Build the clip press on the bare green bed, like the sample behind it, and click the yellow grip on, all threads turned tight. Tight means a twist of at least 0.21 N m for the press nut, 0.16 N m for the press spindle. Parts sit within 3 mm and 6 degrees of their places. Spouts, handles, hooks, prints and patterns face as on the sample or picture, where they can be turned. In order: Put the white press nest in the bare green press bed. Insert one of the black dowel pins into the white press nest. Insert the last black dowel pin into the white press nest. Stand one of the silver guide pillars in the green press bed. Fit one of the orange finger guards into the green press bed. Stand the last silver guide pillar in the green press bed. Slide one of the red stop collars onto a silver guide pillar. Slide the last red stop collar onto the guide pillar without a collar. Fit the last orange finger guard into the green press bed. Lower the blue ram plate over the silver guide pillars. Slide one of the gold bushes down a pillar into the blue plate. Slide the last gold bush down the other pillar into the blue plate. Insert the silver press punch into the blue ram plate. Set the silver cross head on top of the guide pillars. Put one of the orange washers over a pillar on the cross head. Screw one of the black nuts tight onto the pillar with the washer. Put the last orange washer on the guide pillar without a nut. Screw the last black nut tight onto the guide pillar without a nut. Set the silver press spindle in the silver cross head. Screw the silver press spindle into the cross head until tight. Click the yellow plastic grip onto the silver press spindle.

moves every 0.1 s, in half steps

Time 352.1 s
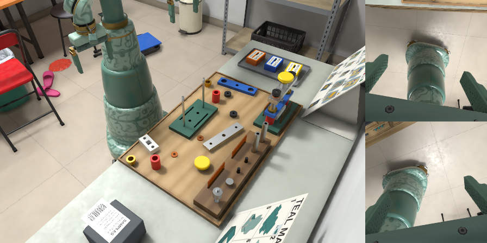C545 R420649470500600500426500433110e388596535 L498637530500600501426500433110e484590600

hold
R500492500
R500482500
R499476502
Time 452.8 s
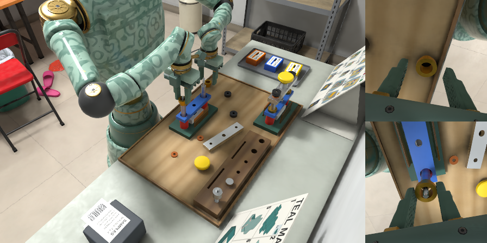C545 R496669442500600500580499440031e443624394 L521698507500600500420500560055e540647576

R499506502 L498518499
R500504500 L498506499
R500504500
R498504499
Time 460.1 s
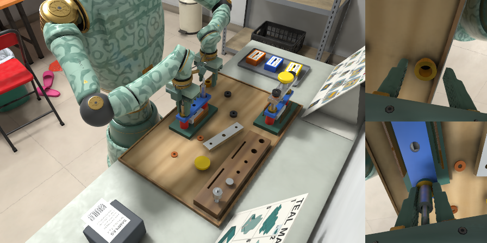C545 R496683442501600499579499439021e440636397 L521701507500600500420500560055e539648576

hold
R497522501
R497514501
R497508501
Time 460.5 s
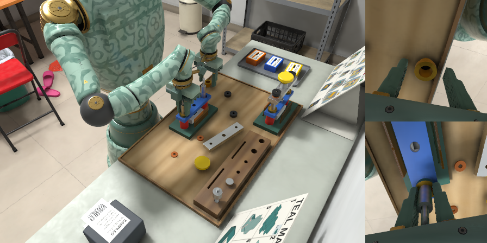C545 R496683442500600499579500439021e440636397 L521701507500600500420500560055e539648576

R497502501
hold
hold
R500500500500500500518 L499500502500500500460
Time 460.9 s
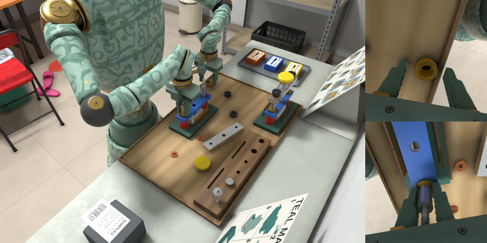C545 R496683442500600499579500439021e440636397 L521701507500600500420500560055e539648576

L499500502500500500460
R498498499 L500500500500500500460
R498496496 L498496499500500500490
R491482482 L498480499500500500490
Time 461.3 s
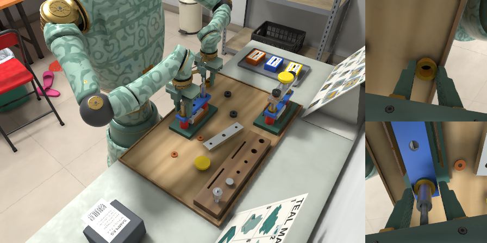C545 R495683442500600500579500439039e439635397 L521700507500600500420500560030e539648576

R484466463 L498458496500500500490
R487454436500502500500 L497434483
R497454414500508500500e462468470 L493416467
R515466402504520498500e466482479 L490408450
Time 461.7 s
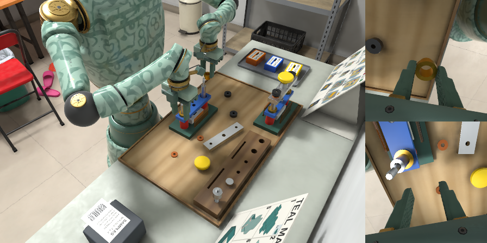C545 R494674430500600500578500437039e433629391 L520688503500600500420500560030e545642570

R533482400505530496500 L489410440
R547498401504536493500 L489414433
R557508403504538493500 L487416429
R562516407504538493500 L486420423500500500500e514440403
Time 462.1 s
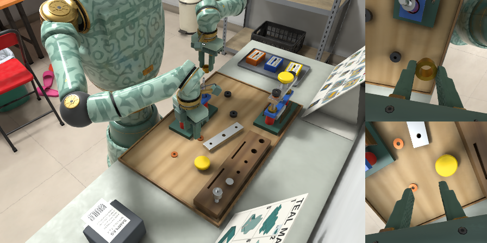C545 R504673406504600504558501418039e431628390 L518667487500600501420500560030e552629551

R567522410504538491500 L486426421e503444406
R571528415502538489500 L486436421e496450413
R573532419501538491500 L488450425
R573538423499538490500 L490480443
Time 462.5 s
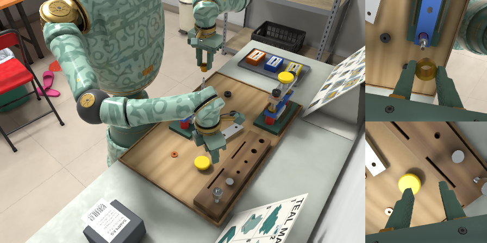C545 R517679390510599505536501407039e440630394 L515656472500600501420499560030e552618532

R571540430499536490500 L494508462
R558540445498530492500 L497526483
R542534463497522493500 L499532497
R522520481496512495500 L499534502
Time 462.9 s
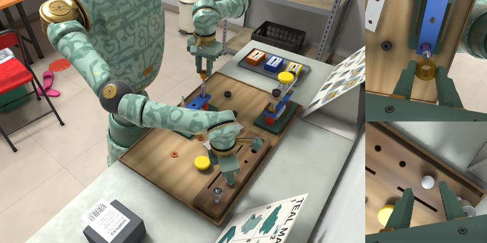C545 R529687378516599503515501401039e453629402 L515660467500600501420499560030e549621528

L497538501
L498536499e488540507
R499500502500500500500 L500530500
L499518502
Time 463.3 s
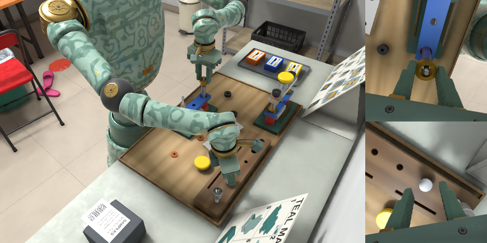C545 R530688377517599502513500401039e454628403 L514668467500600500420500560030e547628529

L499508502
hold
R500500500
hold
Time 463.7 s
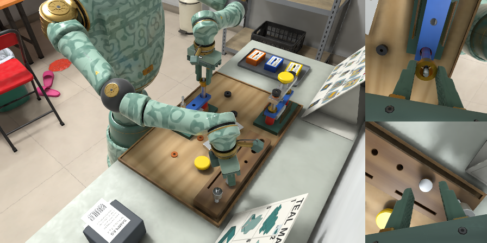C545 R530688377517599502513500401039e454628403 L514668467500600500420500560030e547629529

hold
R501514503500500500507
R502530504 L499500502
R501538503 L500504500
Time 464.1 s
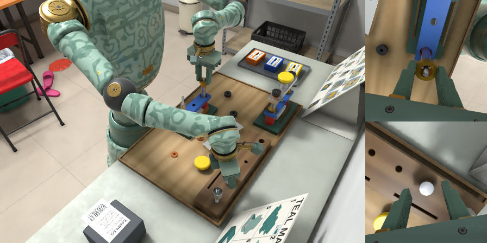C545 R530692377517599502514500401046e455629405 L514669467500600500420500560030e547629529

R500532500 L500506500
R499518502 L499504502
R499506502 L499504502
L499504502
